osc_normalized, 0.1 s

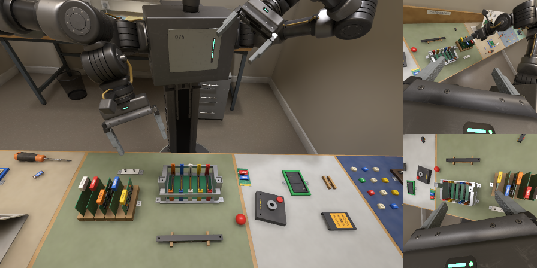R 507 -249 252, 38 22 -90, 7 -98 -20, 110. L 393 38 455, 26 -77 -58, -79 -51 33, 110. Base. Camera 872 -223 639, -66 26 -71, 29 95 7

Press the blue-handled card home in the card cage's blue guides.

[0.026, -0.124, -0.070, -0.064, 0.011, -0.104, -1.00, 0.000, 0.000, 0.000, 0.000, 0.000, 0.000, -1.00, 0.000, 0.000, 0.000]
